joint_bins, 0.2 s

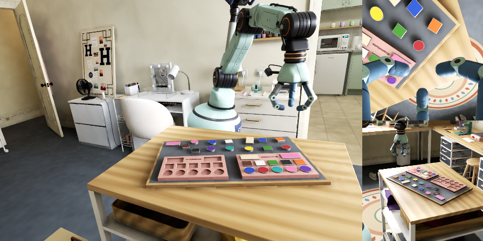R joints 58 33 66 8 77 -89, 319 -489 154, 0 1 -100, 87 50 0, 40, tips 0 -28 133, 24 14 132, -24 14 132. Torso joints 235. Base. Camera 321 -1259 384, -44 84 -33, 89 44 -9

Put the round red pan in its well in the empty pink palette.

130 127 131 128 127 129 73 128 128 128 128 128 128 128 128 128 128 129 127 128
